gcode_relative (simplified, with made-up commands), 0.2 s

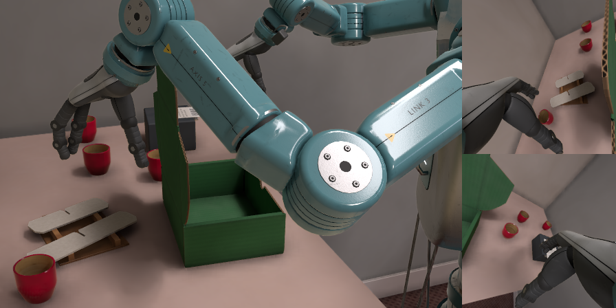R 538 -74 161, 0 0 -100, 100 0 0, 96, tips 15 -12 123, 21 106 124, 4 106 125. L 571 397 213, -1 0 -100, -100 5 1, 96, tips 15 12 123, 21 -106 124, 4 -106 125. Base. Camera 159 1032 525, 31 -87 -39, -94 -34 0

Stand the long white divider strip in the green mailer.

M100 (base) -11.2 41.8 -5.6
